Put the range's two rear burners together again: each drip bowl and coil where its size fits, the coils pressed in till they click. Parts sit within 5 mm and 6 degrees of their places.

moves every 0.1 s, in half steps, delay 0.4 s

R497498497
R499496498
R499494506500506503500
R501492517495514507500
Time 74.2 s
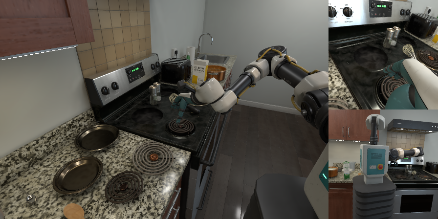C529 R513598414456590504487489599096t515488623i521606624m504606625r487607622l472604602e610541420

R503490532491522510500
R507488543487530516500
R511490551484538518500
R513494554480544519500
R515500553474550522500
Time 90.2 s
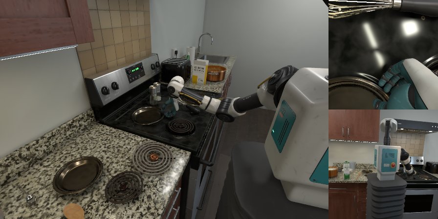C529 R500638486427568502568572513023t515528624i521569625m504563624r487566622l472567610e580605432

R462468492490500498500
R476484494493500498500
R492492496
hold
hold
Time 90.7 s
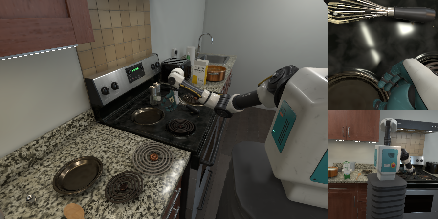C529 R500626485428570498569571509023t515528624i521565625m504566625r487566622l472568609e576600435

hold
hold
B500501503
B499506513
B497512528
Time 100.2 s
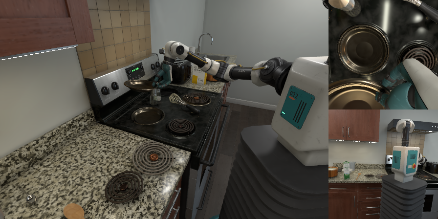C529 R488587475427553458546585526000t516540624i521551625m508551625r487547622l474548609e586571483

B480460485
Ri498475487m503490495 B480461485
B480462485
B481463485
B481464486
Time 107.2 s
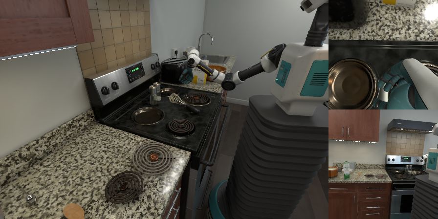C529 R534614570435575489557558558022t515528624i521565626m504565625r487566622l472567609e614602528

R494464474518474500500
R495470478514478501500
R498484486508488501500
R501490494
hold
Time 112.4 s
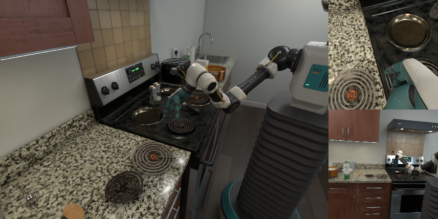C529 R507602415474578443454542578072t515488623i515605624m506543575r490540566l479539560e587605453

R485526473510476512500t500512501i500489501
R481538464514470517500t500512501i500489501
R478536461513468518500t500513501i499487501
R478538461514466520500i499487500
R478538461514466520500t500505499i500488500
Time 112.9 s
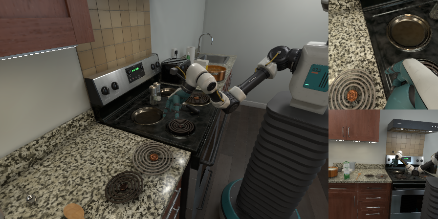C529 R506603415474578443451540577071t515488623i515605624m506543575r490540566l479539560e587605453

R481538461514466520500t500509500i500490500
R481538461514466520500t500510500i500488500
R479538463514466520500t500509500i500489500
R478538461513466518500t500508500i500494500
R478538461513468518500t500509500i500497500
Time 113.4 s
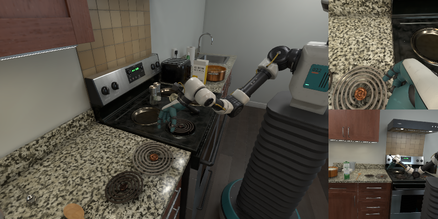C529 R500613405478581446426523563044t515504625i515583625m506543575r490540566l479539560e592609449

R479536463514468520500t500502499i500495499
R482532466513470518500t501515497i502482496m500500498r500500498l500501498
R487526472510476515500t500505499i500495499m500500499r499500500l500501500
R494512484505486509500t501516497i502490497m500500498r500500498l500500499
R501502494t500496501i499511502m500500501r500500501l500500501
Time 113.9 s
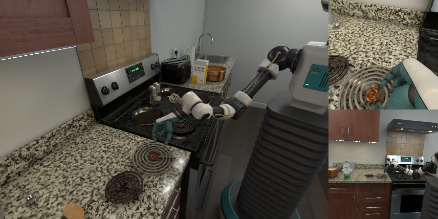C529 R495624395481584450408503540024t515518625i515571626m506543575r490540566l479539560e594610446

Ri499510502
Rt499492502
hold
R498506504502500499500
R488522510503500497500
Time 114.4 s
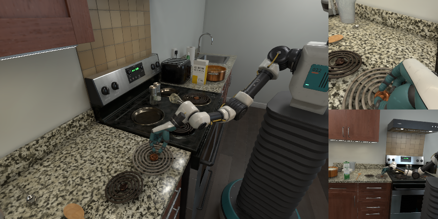C529 R491631389481586452403491523005t516532623i517560623m506543573r490540565l478539559e595610444

R486530514502500496500
R489528512503502497500
R496524508502502499500
R501520502500500500500
R504514502t500507500i500495500
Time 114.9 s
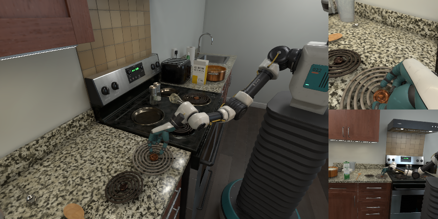C529 R490633390482587453403492523018t515523625i515570625m506543574r490540566l478539559e594609444

R503508500
R503504500t500501500i500495500
Ri500494499
R501506502t500501499i500493499
R503506500
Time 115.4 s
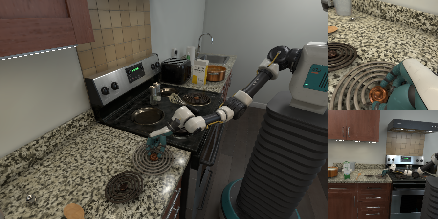C529 R488640392483587454403493523017t515525625i515569625m506543574r490540566l478539559e593609444

Ri500494500
Ri501494500
R506504501t500502500i501492500
Ri501491499
Ri501490499
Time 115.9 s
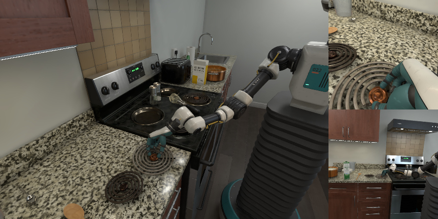C529 R488640392482587454403493523016t515523625i515566626m506543574r490540566l478539559e593608444

Rt500505499i501491498
Rt500512497i501485495m500500498r500500498l501500499
R509504498t501519495i503479492m500500497r500500497l501500497
R509492498t501519495i503477491m500500497
R507478499m500500497r500500497l500500497
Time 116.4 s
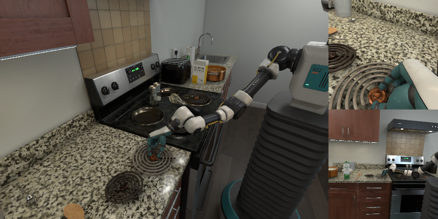C529 R488639393482587454403492523014t515524625i516562627m506543574r490540566l478539559e593608444

R506464501m500500497r500500497
R502454506498502501500t502518495i504480492m500500497r500500497l500500498
R501454523497504503500t502521494i504479491m500500497r500500497l501501498
R499458543494508502500m500500497l501501498
R495460572491514502500t502521494m500500497r500501497l500501498
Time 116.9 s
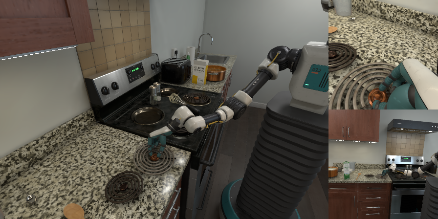C529 R488639392483587454403493523012t515525625i515561627m506543571r490540563l479540556e593608444

R493462592490520503500m500500497l500500498
R492462606488522505500
R490460604485522504500m500501498r499501499l500501499
R490460607487522503500
R492462606488522505500
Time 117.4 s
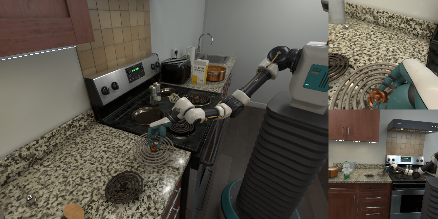C529 R487629400479585452405493529012t514524625i516560626m507544566r491540558l479541553e592610451

R492470603490522503500m500501499r500502499
R490478607491524502500
R490490607496524498500
R491502609499524496500
R490514607502524493500
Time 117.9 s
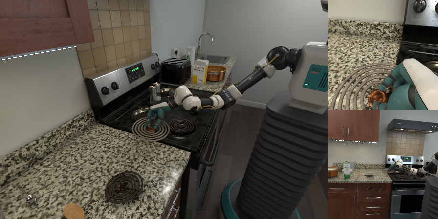C529 R483621427467579448412495548013t514524625i516560626m507545563r490542557l478542551e591609475

R489522603505524493500
R488524601505524493500
R491526601504524492500
R491524601505524491500
R491522596506522492500
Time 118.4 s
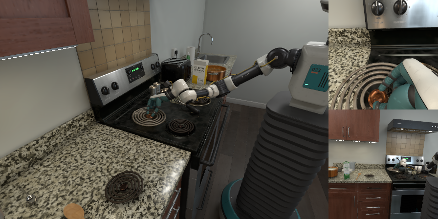C529 R480620452458577452423498564014t514524625i516560626m507545562r490543556l478542551e590601497

R493518576505518493500
R498510554505512496500
R500502526502506499500
hold
hold
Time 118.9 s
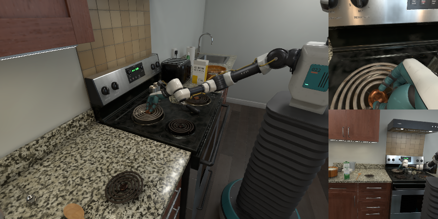C529 R475629480455583465439500579014t514524625i516560626m507545562r490543556l478542551e589595504

hold
hold
hold
hold
R503494497
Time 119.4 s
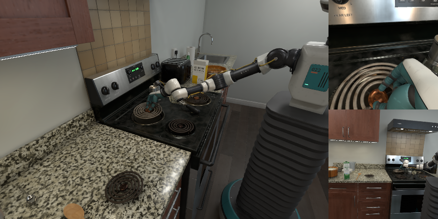C529 R474631488455584469444500583013t514524625i516560626m507545562r490543556l478542551e589594505

hold
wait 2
R502508509492500506500
R500524518486502514500
R501530520487502513500
R502524509
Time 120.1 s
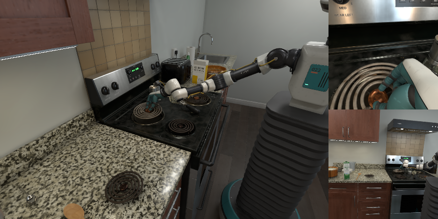C529 R474631488455584469444500583013t514524625i516560626m507545562r490543556l478542551e589595504

R500512500
R501502494
R503496495
R509496498
R510494502
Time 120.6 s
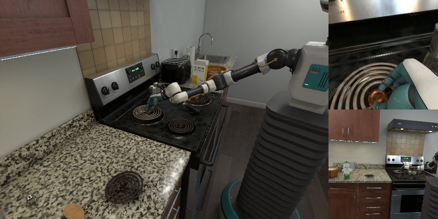C529 R473636490449578464444502583013t514524625i516560626m507545562r490543556l478542551e591596506

R509494505
R505494506
R501494504
R497492503
R496494498
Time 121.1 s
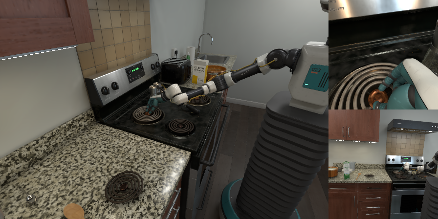C529 R473638490449578464444502583013t514524625i516560626m507545562r490543556l478542551e592597506

R499494496
R502496493
R506498495
R507500499
hold
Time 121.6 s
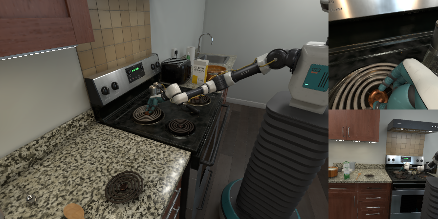C529 R473638491449578464444502583013t514524625i516560626m507545562r490543556l478542551e591597506

hold
hold
R506478501
R506462501
R503452500
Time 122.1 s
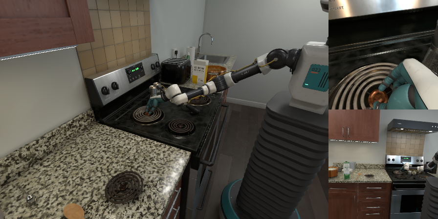C529 R473639490449578464444502583014t514524625i516560626m507545562r490543556l478542551e592597505

R504458499
R503470497
hold
hold
hold
R504510502494500505500
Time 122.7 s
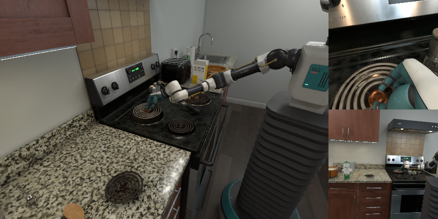C529 R473633491449578464444502583014t513524625i516560626m507545562r490543556l478542551e591593509

R505526503491500510500
R507530502492500509500
R504520499
R502508496
R500502497
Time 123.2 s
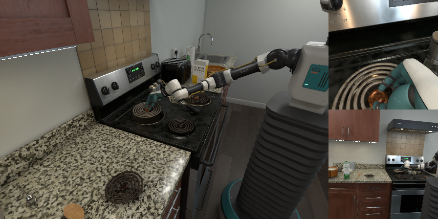C529 R473631490448577463444503583014t513524625i516560626m507545562r490543556l478542551e591592510

R503498495
R507496496
R510494500
R509494505
R506496508
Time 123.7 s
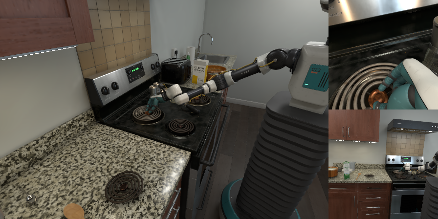C529 R473637490445574460444503583014t513524625i516560626m507545562r490543556l478542551e593596508

R501496507
R497494505
R497496500
R499496496
R502496493
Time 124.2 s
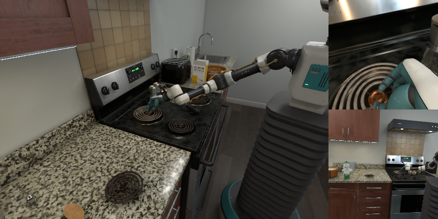C529 R474638490445574460444503583014t513524625i516560626m507545562r490543556l478542551e593596509

R505494493
R509494495
R512494498
R511494504
R505494506498500501500
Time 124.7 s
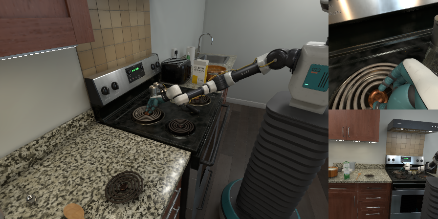C529 R473638491446574460444504583014t514524625i516559626m507545562r490543556l478542551e593597507

R501496507
R497494503
R496496498
R501496494
R506498495
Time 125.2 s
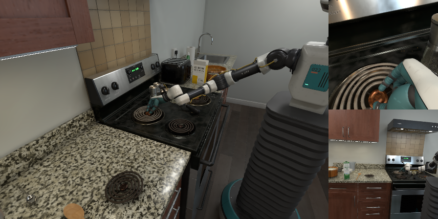C529 R474638491445573460444503583014t513524625i516559626m507545562r490543556l478542551e594596509

hold
hold
hold
R504478499
R504460499
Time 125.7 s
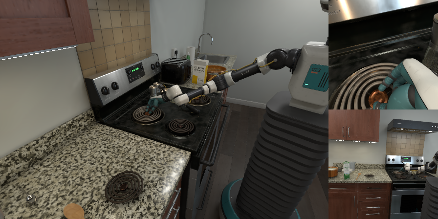C529 R473639491445573460444504583014t513524625i516559626m507545562r490543556l478542551e593597508

R503452500
R503458500
R504472499
hold
hold
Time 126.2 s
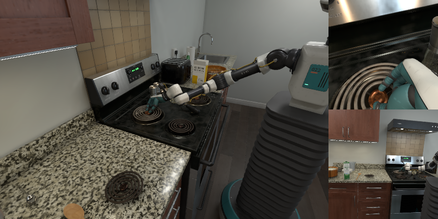C529 R473636490445573460444504583014t513524625i516559626m507545562r490543556l478542551e593595510

hold
R503510500
R503524500
R503528497
R502518499
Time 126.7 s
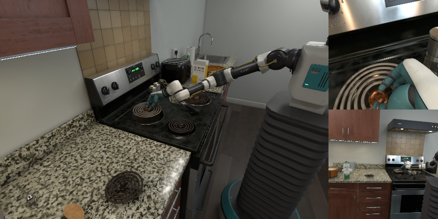C529 R473631490445573460444504583014t513524625i516559626m507545562r490543556l478542551e592591513

R499508496
R499502496
R505498493
R510496497
R513494503
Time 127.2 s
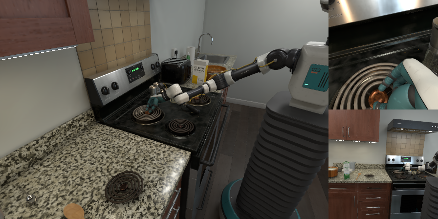C529 R473637490445573460444504583014t513524625i516560626m507545562r490543556l478542551e593595509

R511494507
R506496508
R499494508
R495494504
R493494498
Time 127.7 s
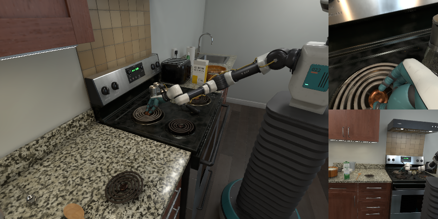C529 R474638490445573460444504583014t513524625i516559626m507545562r490543556l478542551e593596509

R495496491
R501496489
R508496491
R513494494
R514494501
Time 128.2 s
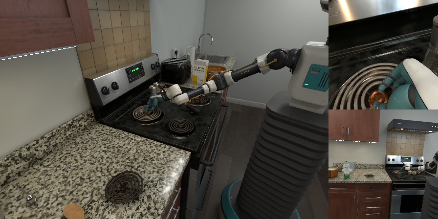C529 R472638491445573460444504583014t513524625i516560626m507545562r490543556l478542551e593596508

R511494507
R505496509
R499496508
R495494504
R496494498
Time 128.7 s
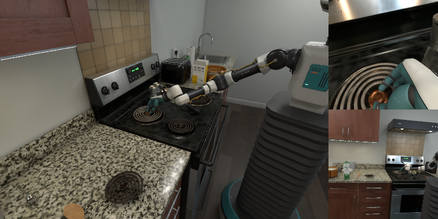C529 R474638490445573460444504583014t513524625i516559626m507545562r490543556l478542551e593596508

R501498494
R506498495
R507496496
hold
hold
